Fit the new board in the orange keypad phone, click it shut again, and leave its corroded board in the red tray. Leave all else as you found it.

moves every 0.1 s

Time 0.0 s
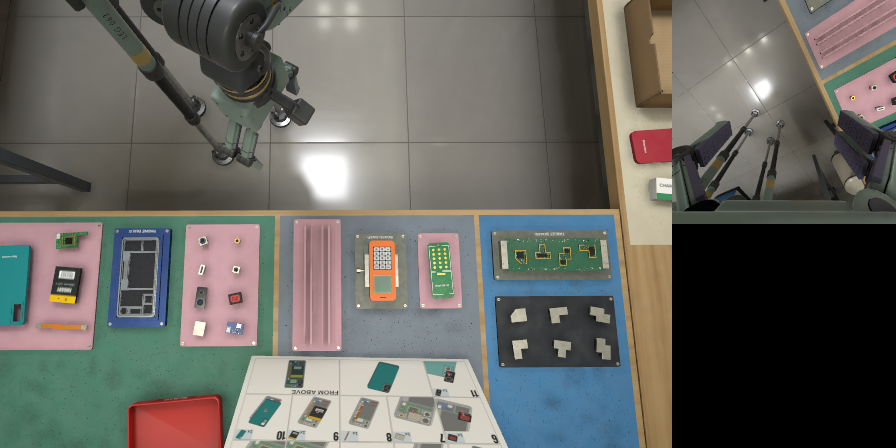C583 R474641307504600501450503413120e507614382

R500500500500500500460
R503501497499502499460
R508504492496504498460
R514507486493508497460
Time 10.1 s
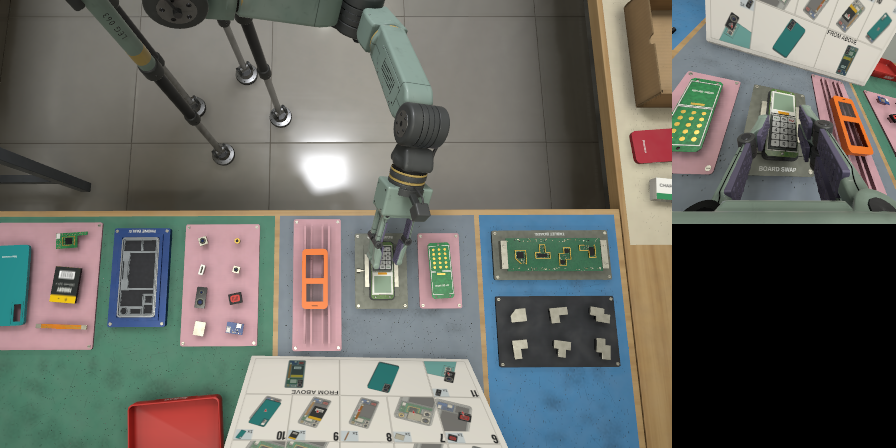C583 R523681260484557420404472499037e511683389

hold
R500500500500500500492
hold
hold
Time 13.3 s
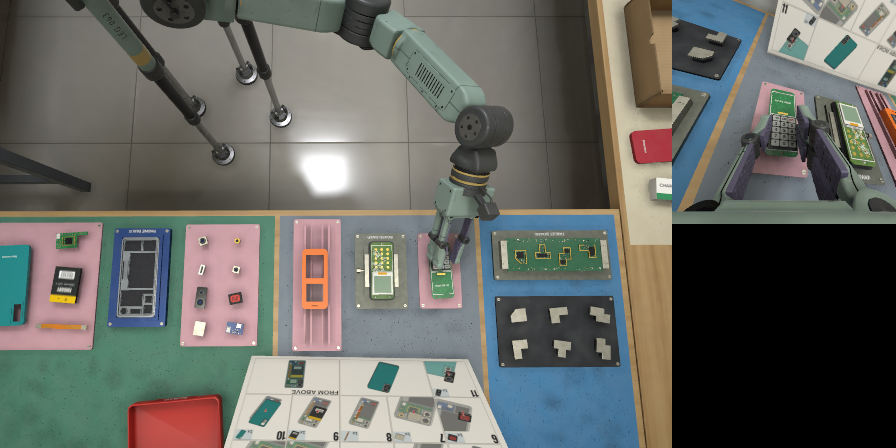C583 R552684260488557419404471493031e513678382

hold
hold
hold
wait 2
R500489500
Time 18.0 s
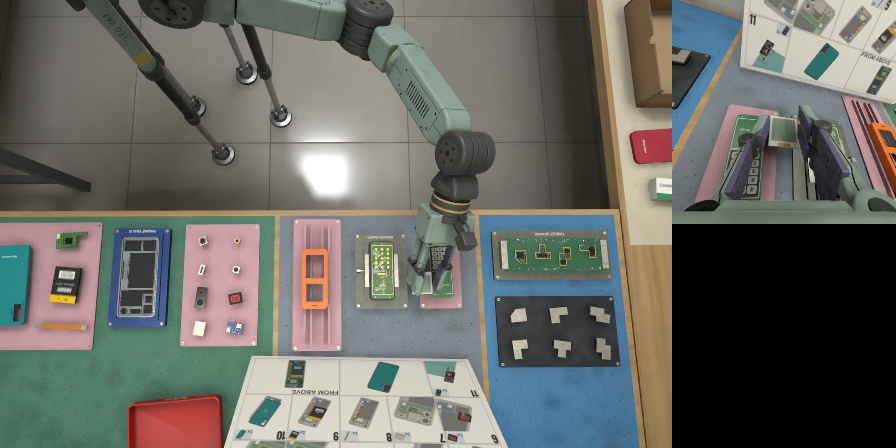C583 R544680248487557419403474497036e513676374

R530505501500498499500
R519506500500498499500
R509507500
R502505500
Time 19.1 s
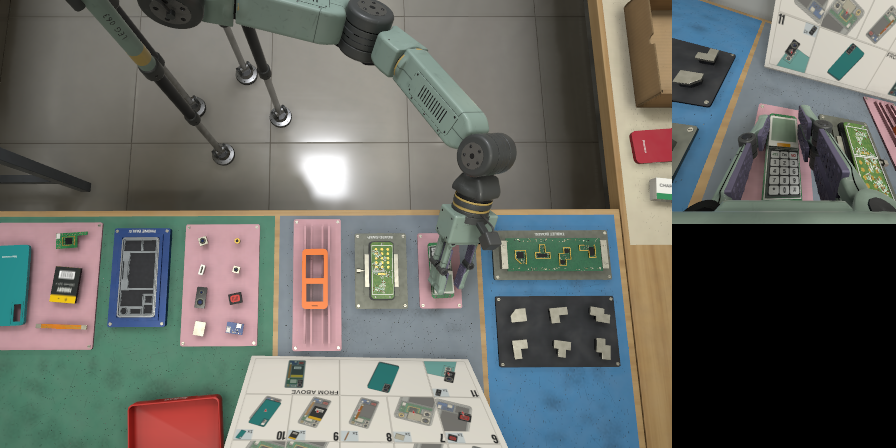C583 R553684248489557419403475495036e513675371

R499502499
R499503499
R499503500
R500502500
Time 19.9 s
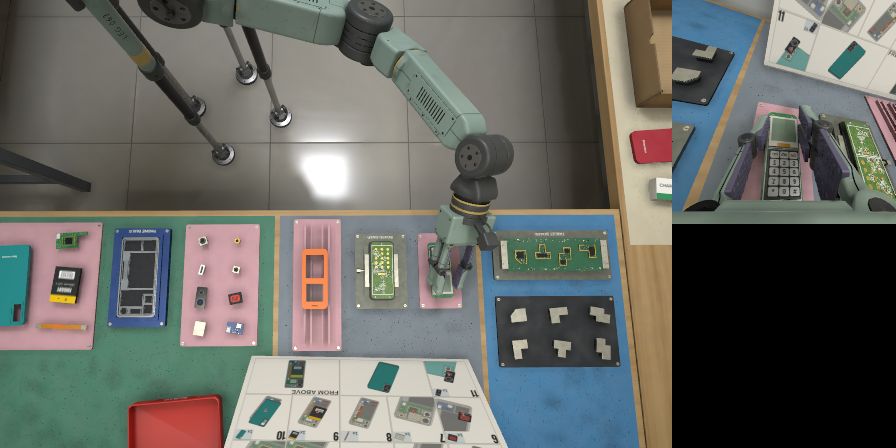C583 R552685248489557419403475495039e513676372

hold
R500500500
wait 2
R500489500
R497479501500500500508
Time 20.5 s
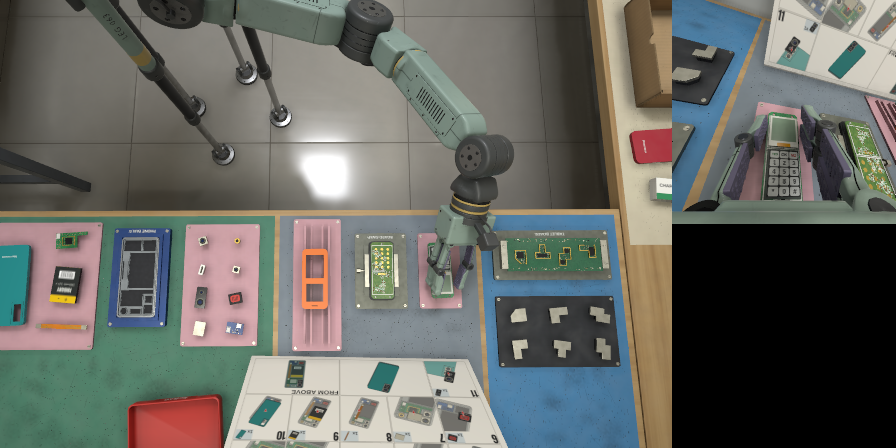C583 R552685248489557419403475495042e513675371

R483479503500501499500
R467486506500502497500
R455494509501502496500
R451497510500503496500
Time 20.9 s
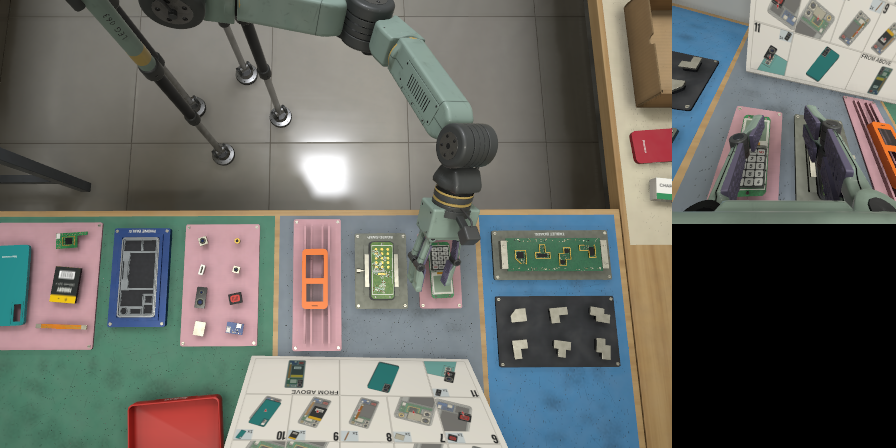C583 R540677250490558419402479497050e514674378

R454499510500503497500
R460500508500503498500
R473504505
R486507503501501499500
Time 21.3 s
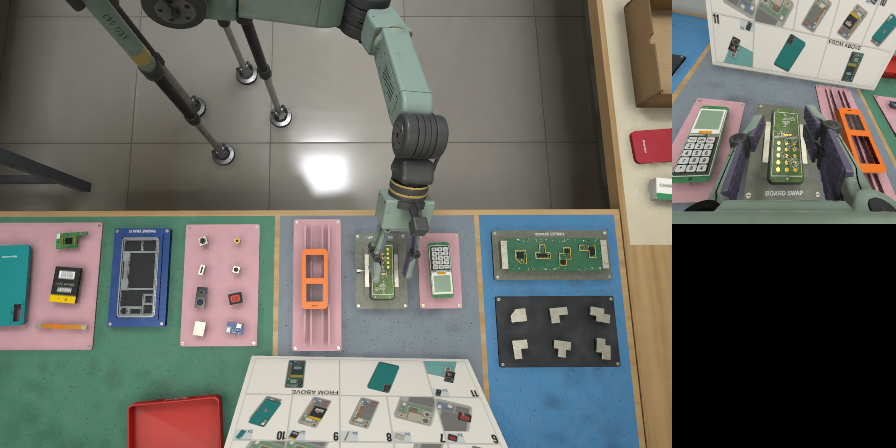C583 R525677253490558419402483500050e513677385

R495506501
R499502500500501500500
R500500500
hold
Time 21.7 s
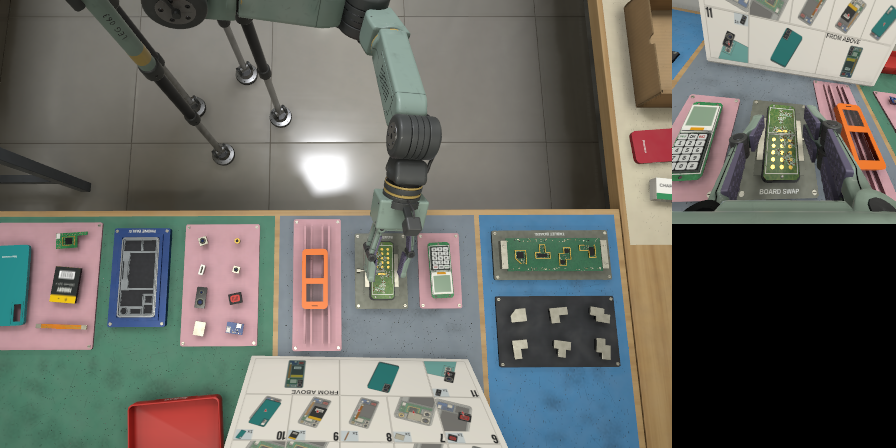C583 R522679254490559420401483500050e513678385

hold
R500506500
R500512500
R500513501
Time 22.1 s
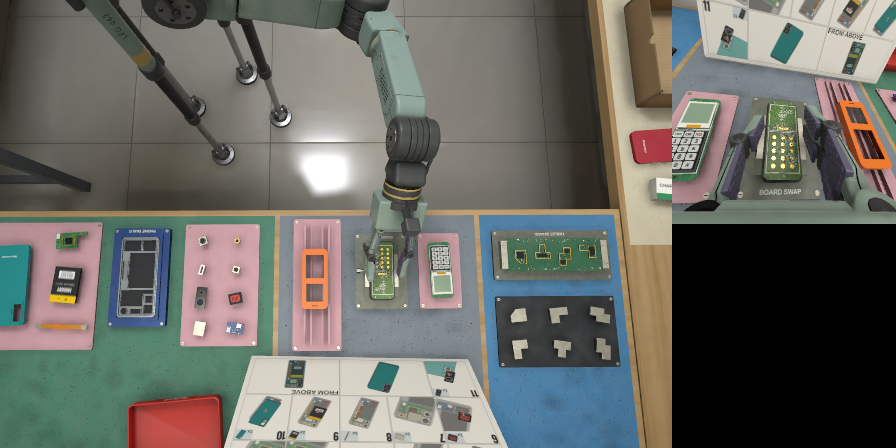C583 R522681254489559420401483501050e513679385

R500509501
hold
R500502500
R500500500500500500490
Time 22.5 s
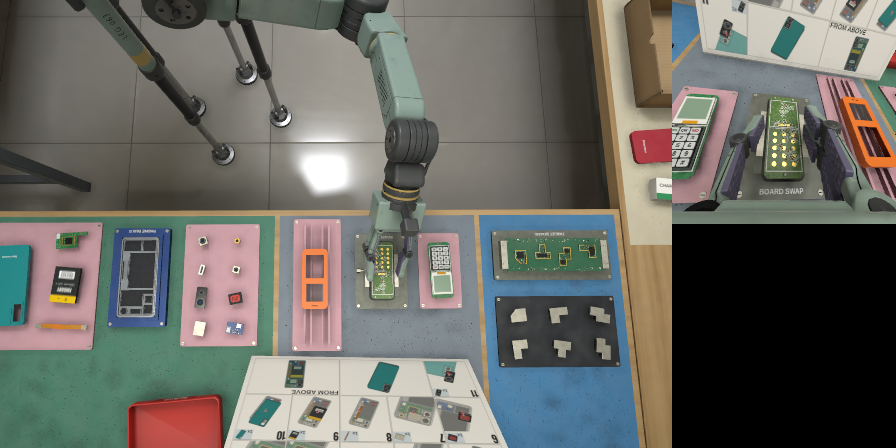C583 R522684254489559420401483501050e512681386

R500500500
hold
hold
hold
hold
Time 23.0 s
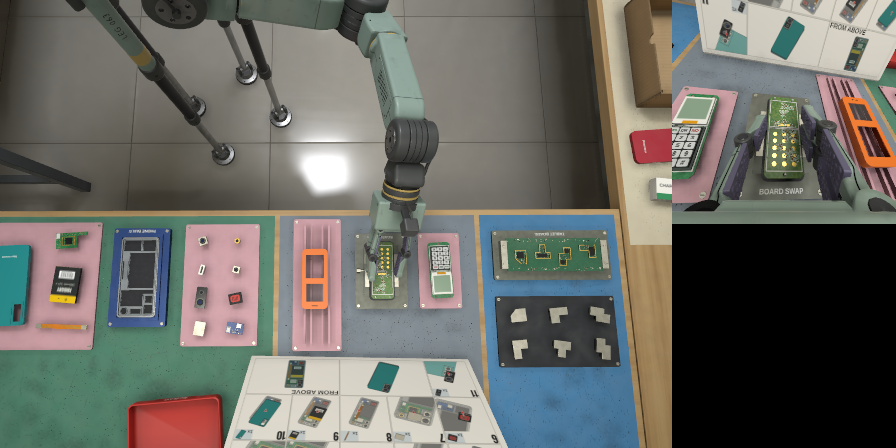C583 R522684254489559420401483501042e512681386

R500497500
R500492500
R500484500
R500478500
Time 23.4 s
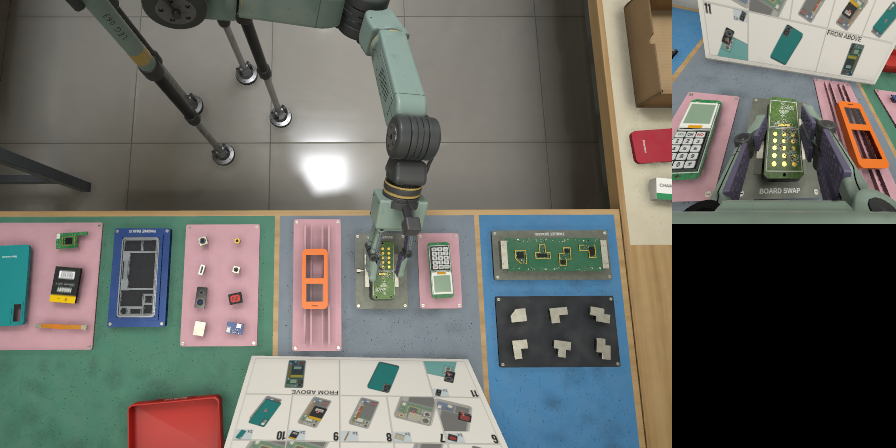C583 R522679254489559420401483501042e513679386

R500477500
R500480500
R500489499
hold
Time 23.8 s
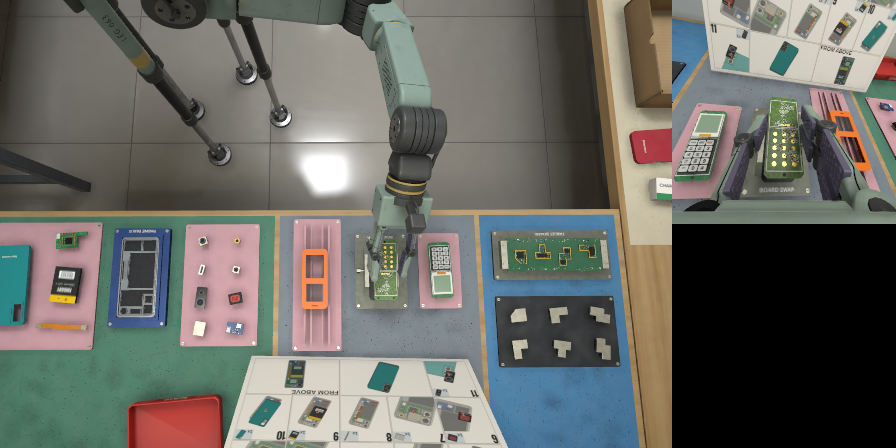C583 R522672254489559420401483501042e514674384

hold
hold
B502497500
B508490500
B516480500
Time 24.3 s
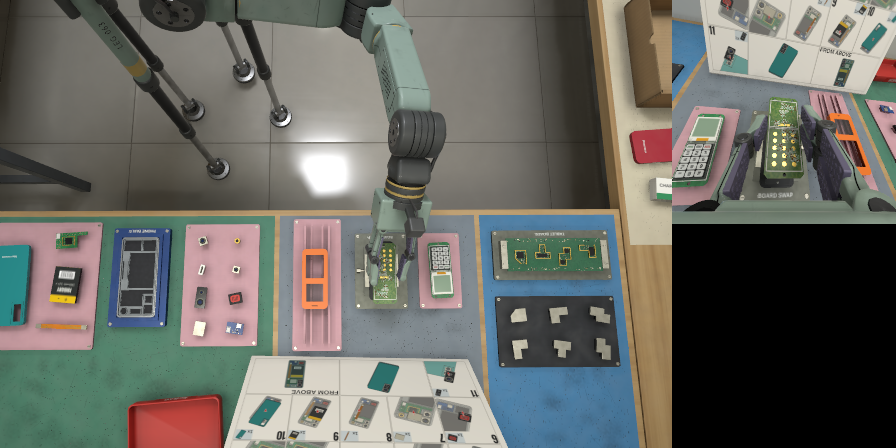C583 R522672251489558419401483501042e513674382

B521473500
B522473500
B517479500
B509489500
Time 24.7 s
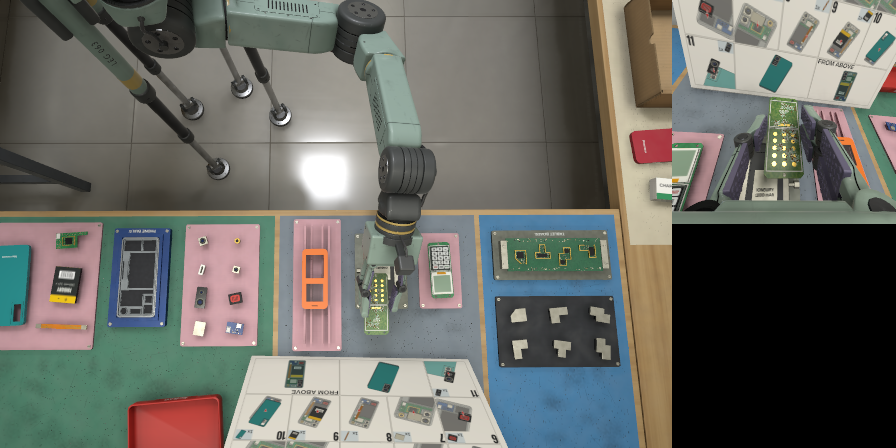C583 R518673238489559420401483501042e510674369

hold
hold
hold
hold
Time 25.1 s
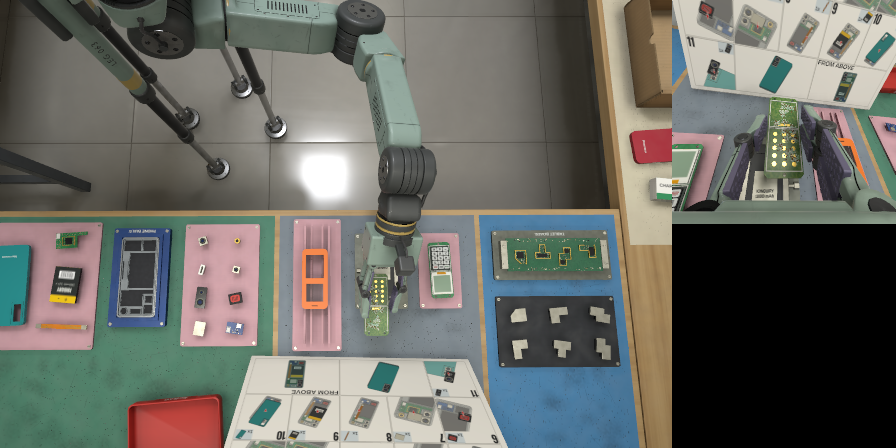C583 R518672238489559420401483501042e509674369

hold
hold
R490500499500497500500
R478500497500493500500
R465500495499489499500
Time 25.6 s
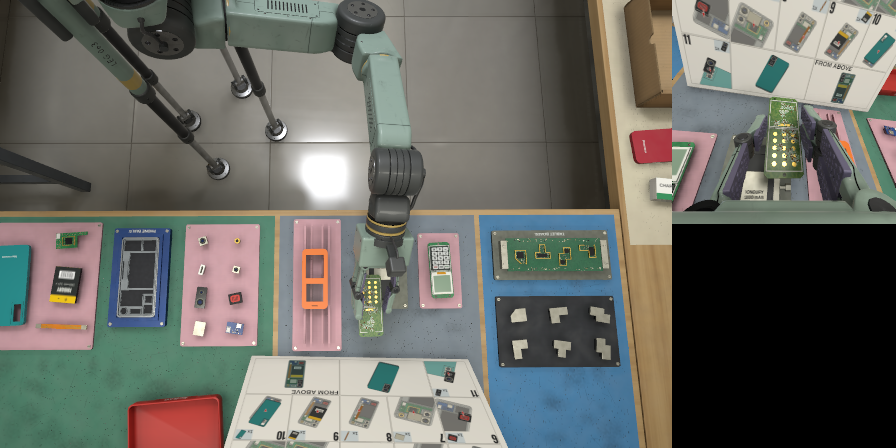C583 R514672238493559419402483496042e509673369

R456500495499487499500
R450500494499486500500
R450500494500485500500
R448501493500485500500
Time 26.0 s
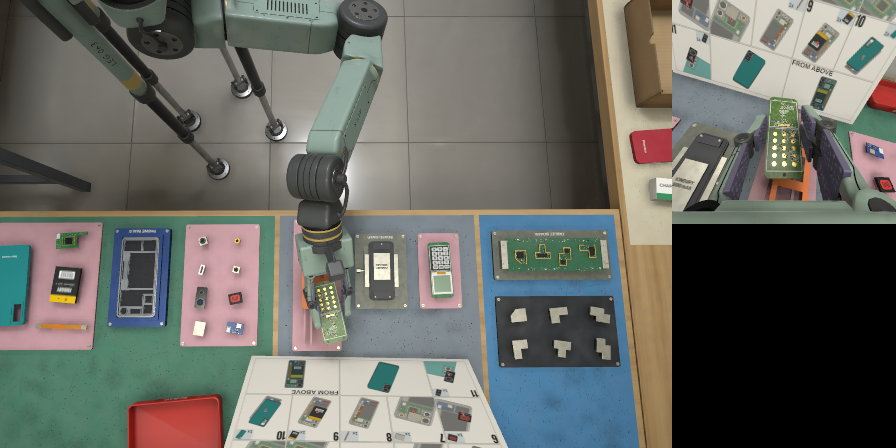C583 R493673235510558419404484476042e510670366

R451500493500485500500
R449500492500484500500
R450500491499483500500
R452500490499484500500
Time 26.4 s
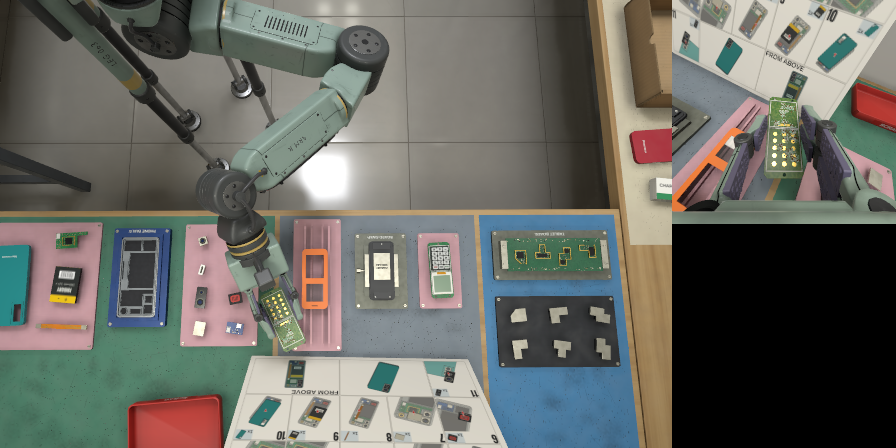C583 R472673232529557423412484455042e509665345

R452500489499484500500
R450500486500484500500e474466430
R452501485500486500500e467448437
R455500484500487500500e461444444
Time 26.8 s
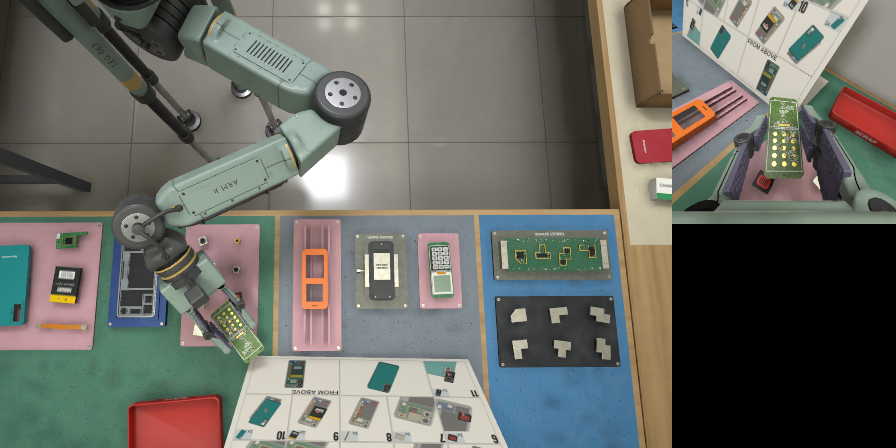C583 R452673226546556431424484437042e499651317

R458500483500487500500e455448449
R468500486500490500500e460461463
R480500491499493500500e472473479
R490500496e486485491
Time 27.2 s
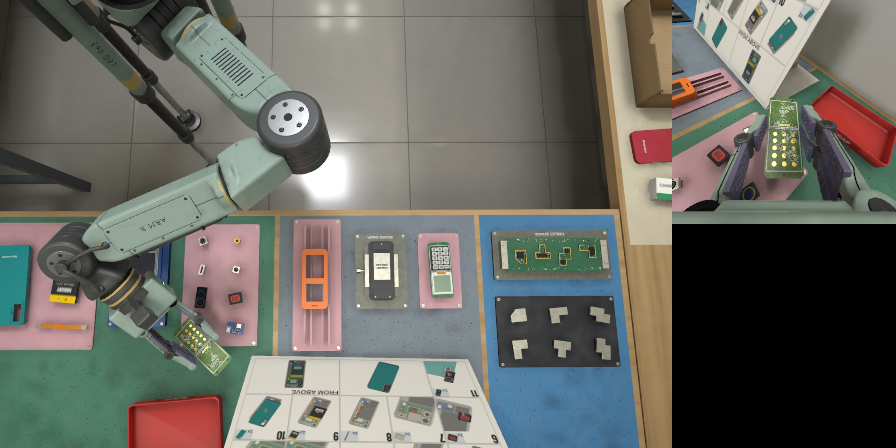C583 R438673220556555439435484426042e483634301

R496500499500499501500
R500500500
hold
hold
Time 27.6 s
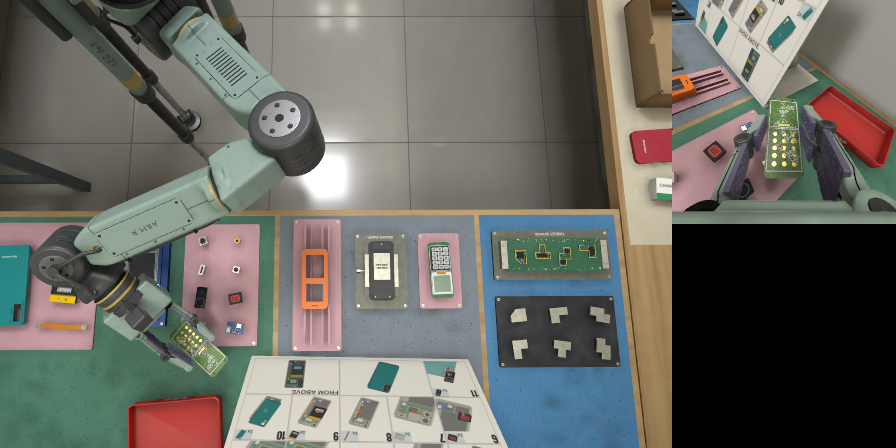C583 R437673220557556439436483425042e481633300

hold
R497501490500497500500e488493492
R494502479500493499500e475488483
R489502467500490499500e464494474
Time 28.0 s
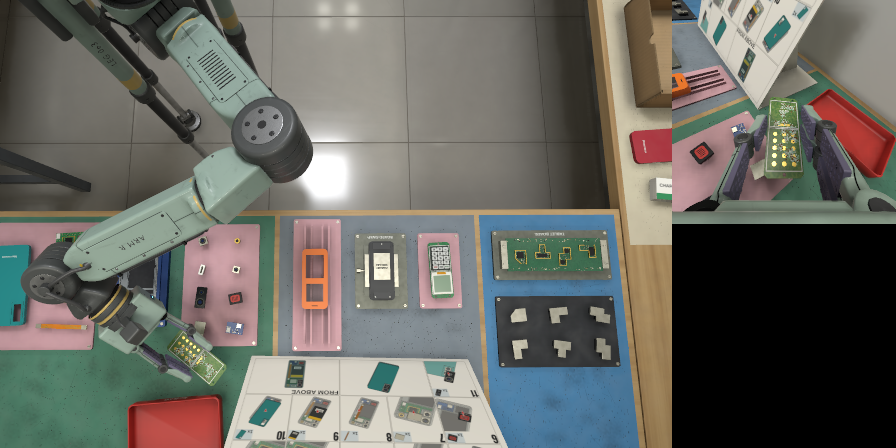C583 R436673215560555442440484422042e477630297

R487502458499487500500e454504467
R485503453499485500500
R484504452499485500500
R484503455499486499500
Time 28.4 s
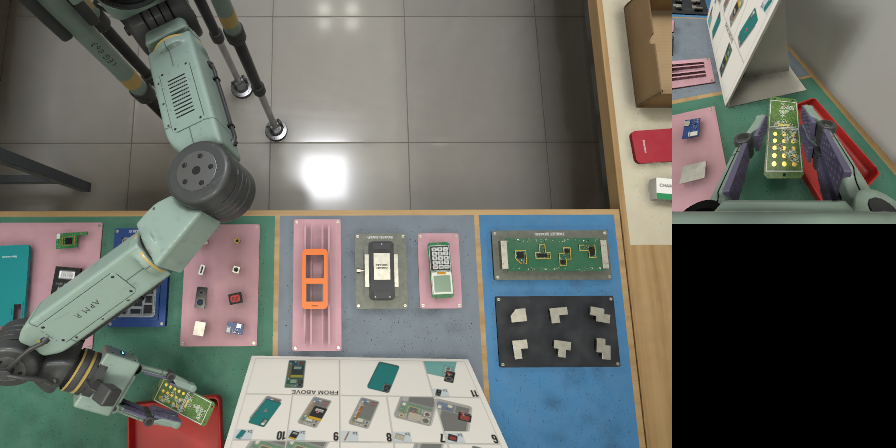C583 R430674196571555456457484411042e455634282

R486503458499487499500
R488510465499489500500
R492519476499493500500
R496524486499497499500
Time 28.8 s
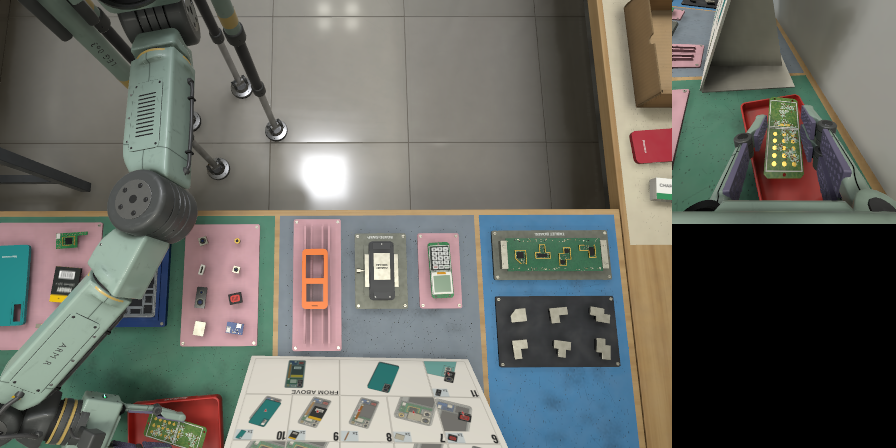C583 R425680181578555469474484405042e431641275

R498526494499499499500
R499522499
R500514500
R501507500
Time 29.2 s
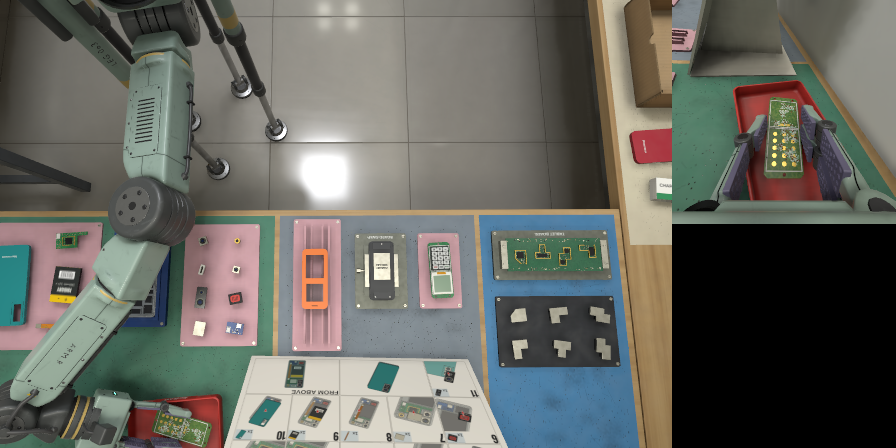C583 R425687181578554469474483405042e428646274

R501503500500500500508
hold
R500502500
hold
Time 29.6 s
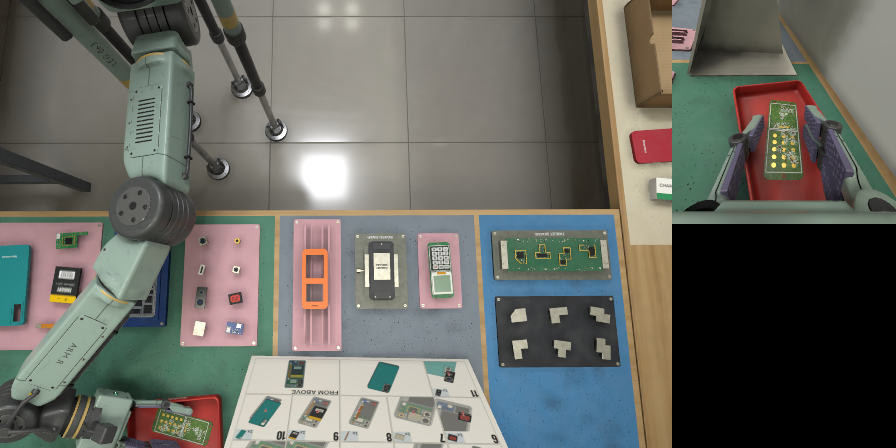C583 R425687181578554469474483405051e428647274

hold
hold
R500489500
R500476501
R503467510500502500500
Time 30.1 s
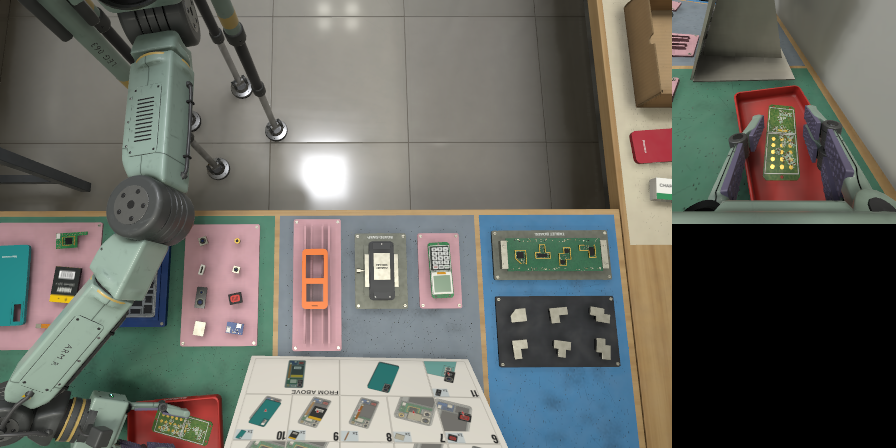C583 R425684180578554469474483405051e428644274

R505469521501505500500
R509479533501508501500e551473514
R511491544500510501500e558469521
R514500553501511500500e560472527
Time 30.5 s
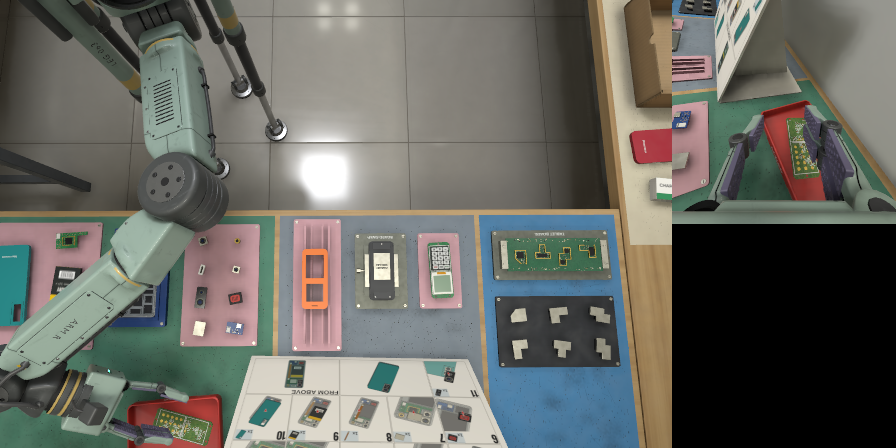C583 R428674194574554460463483409051e448632280

R515502555502511500500
R518501553502511501500
R523500553501512501500
R529501548501513501500e555493544
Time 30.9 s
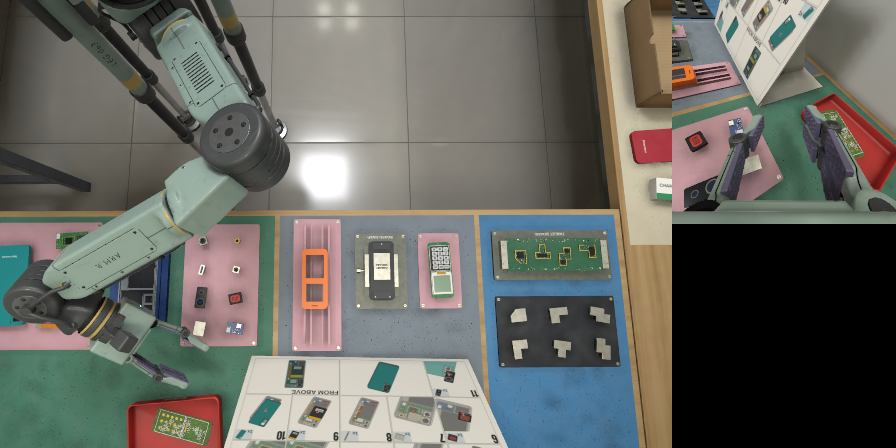C583 R434674213567555450450483415051e471625294

R536501544502513500500e557499551
R543501536502513500500
R548500529501514501500
R551500523501514501500
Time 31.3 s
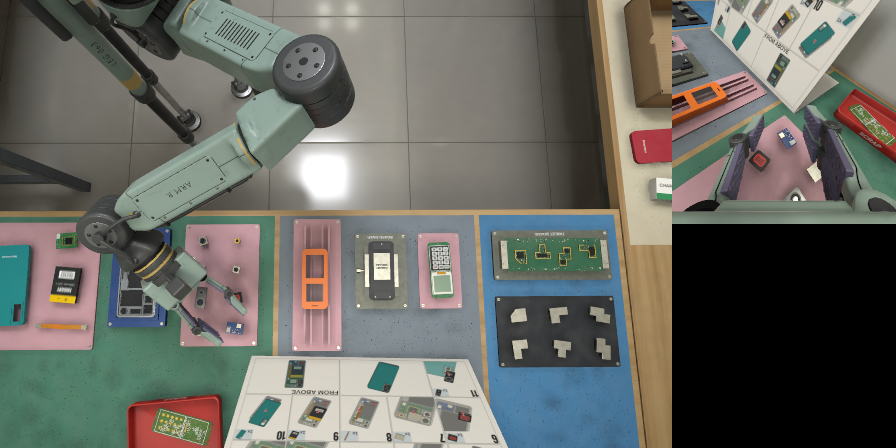C583 R452674232553556436432484429051e494624320

R554500519501513500500
R554500514501512500500
R556500512501512500500e520510576
R556500510501512500500e513510572
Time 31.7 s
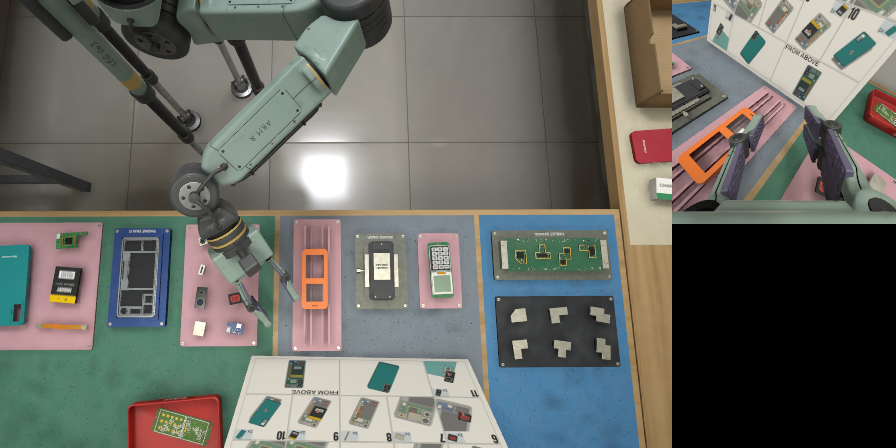C583 R475674239541557428420485442051e507628352

R555500510500512501500e506510566
R554500510500512501500e500508556
R554500510501512500500e497504548
R555500510501513500500e494499540
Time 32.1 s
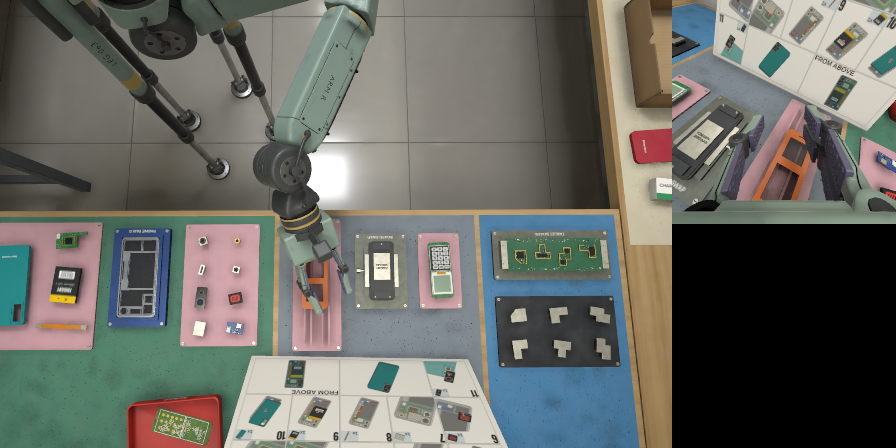C583 R499674243527558423411485457051e508631377

R554500510500512500500e492492529
R556500511500512500500e495499521
R555499510500512500500e501517514
R556499510500512500500e507538507
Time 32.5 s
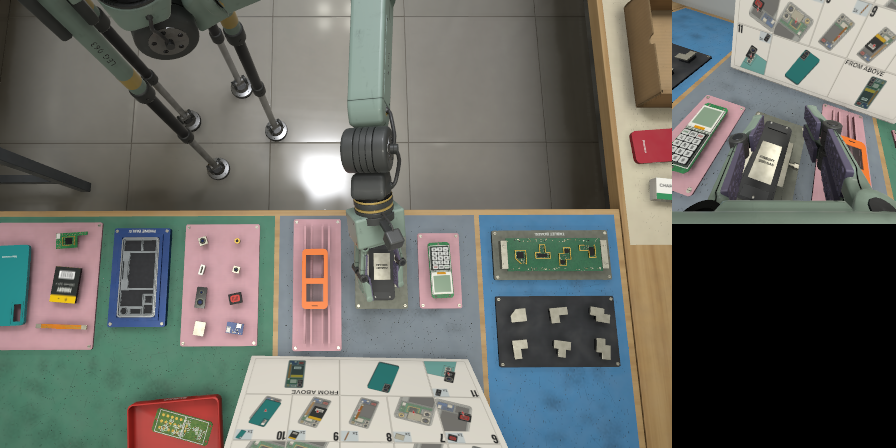C583 R523674248513558420405484474051e506633387

R555500510501513500500
R552501510501513500500
R548502509500512500500
R537507507500509499500
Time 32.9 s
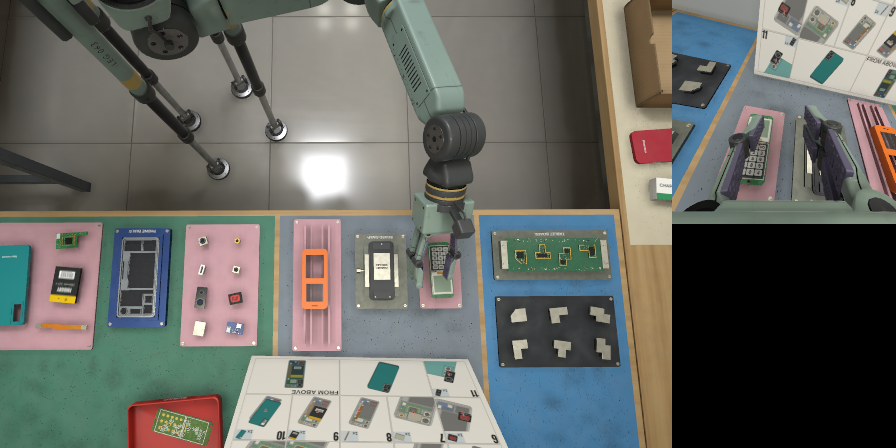C583 R542674252499559419402484489051e509651383

R524513505500505499500
R512516502500502499500
R505516501
R501512500
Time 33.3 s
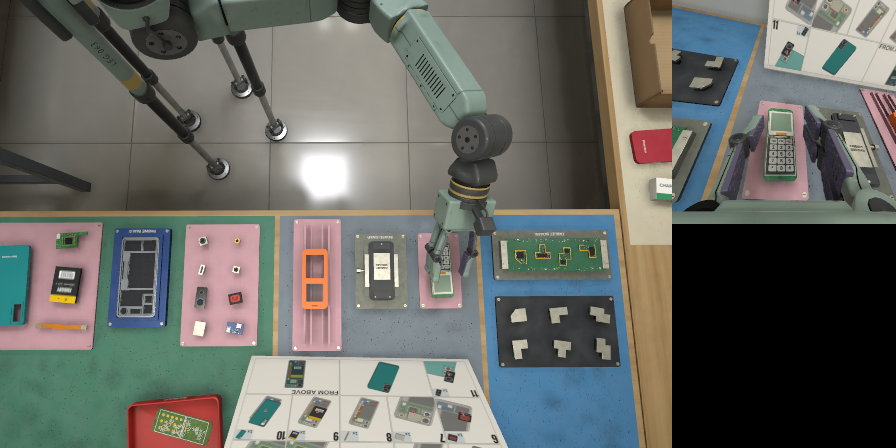C583 R552680254494559419401484496051e510657380

hold
hold
hold
hold
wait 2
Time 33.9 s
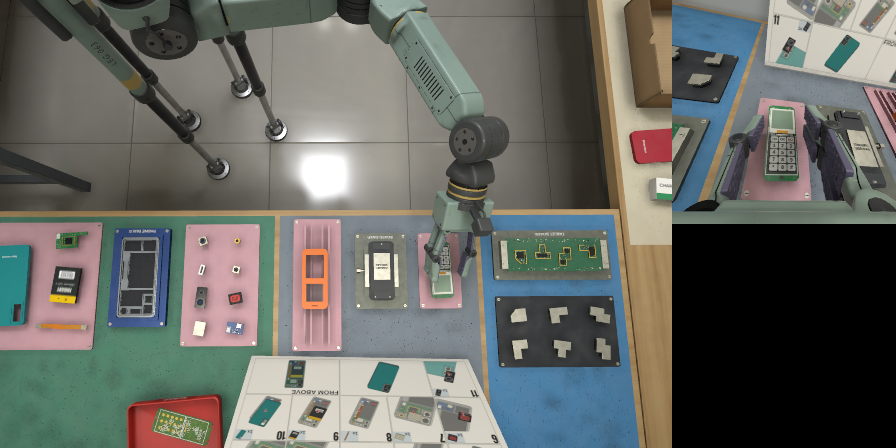C583 R552681254494559419401484496051e510657381

R500507501
R501513501
R501513501
R500509501
